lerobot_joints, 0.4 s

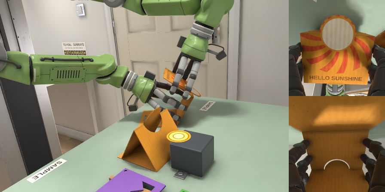R joints -48 -19 19 79 111 48 148, 481 40 844, 85 13 -50, -15 99 0, 104, tips 19 -61 148, 18 59 148, -18 59 148, -18 -62 147. L joints -16 20 44 22 136 140 -118, 485 39 908, -42 -6 -91, 16 -99 0, 126, tips 18 72 147, 18 -70 147, -18 -72 146, -18 70 147. Torso joints 805. Base. Camera 585 -640 1114, -28 90 -32, 96 26 -9
{"right_j1.pos": -47.9, "right_j2.pos": -18.5, "right_j3.pos": 18.8, "right_j4.pos": 78.9, "right_j5.pos": 111.3, "right_j6.pos": 47.8, "right_j7.pos": 148.0, "right_grip.pos": 82, "right_thumb_x.pos": 18.6, "right_thumb_y.pos": -61.0, "right_thumb_z.pos": 147.8, "right_index_x.pos": 18.4, "right_index_y.pos": 58.9, "right_index_z.pos": 147.9, "right_middle_x.pos": -18.4, "right_middle_y.pos": 58.9, "right_middle_z.pos": 148.0, "right_ring_x.pos": -18.4, "right_ring_y.pos": -62.0, "right_ring_z.pos": 147.2, "left_j1.pos": -15.7, "left_j2.pos": 20.2, "left_j3.pos": 43.7, "left_j4.pos": 22.5, "left_j5.pos": 136.5, "left_j6.pos": 140.2, "left_j7.pos": -117.7, "left_grip.pos": 100, "left_thumb_x.pos": 18.4, "left_thumb_y.pos": 71.8, "left_thumb_z.pos": 146.8, "left_index_x.pos": 18.4, "left_index_y.pos": -70.3, "left_index_z.pos": 146.8, "left_middle_x.pos": -18.4, "left_middle_y.pos": -72.4, "left_middle_z.pos": 146.4, "left_ring_x.pos": -18.4, "left_ring_y.pos": 69.7, "left_ring_z.pos": 146.8, "t1.pos": 805.3, "forward.pos": 0.0, "left.pos": 0.0, "turn_left.pos": 0.0}

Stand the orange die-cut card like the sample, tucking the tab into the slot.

{"right_j1.pos": -48.0, "right_j2.pos": -18.5, "right_j3.pos": 18.7, "right_j4.pos": 78.9, "right_j5.pos": 110.9, "right_j6.pos": 47.7, "right_j7.pos": 148.3, "right_grip.pos": 100, "right_thumb_x.pos": 18.6, "right_thumb_y.pos": -76.3, "right_thumb_z.pos": 146.1, "right_index_x.pos": 18.4, "right_index_y.pos": 75.2, "right_index_z.pos": 146.6, "right_middle_x.pos": -18.4, "right_middle_y.pos": 76.2, "right_middle_z.pos": 145.6, "right_ring_x.pos": -18.4, "right_ring_y.pos": -78.5, "right_ring_z.pos": 145.0, "left_j1.pos": -15.7, "left_j2.pos": 20.3, "left_j3.pos": 43.6, "left_j4.pos": 22.4, "left_j5.pos": 136.7, "left_j6.pos": 140.1, "left_j7.pos": -117.9, "left_grip.pos": 88, "left_thumb_x.pos": 18.4, "left_thumb_y.pos": 65.4, "left_thumb_z.pos": 148.8, "left_index_x.pos": 18.4, "left_index_y.pos": -49.9, "left_index_z.pos": 151.7, "left_middle_x.pos": -18.4, "left_middle_y.pos": -58.6, "left_middle_z.pos": 150.8, "left_ring_x.pos": -18.4, "left_ring_y.pos": 50.5, "left_ring_z.pos": 152.1, "t1.pos": 805.3, "forward.pos": -0.1, "left.pos": 0.1, "turn_left.pos": 0.0}
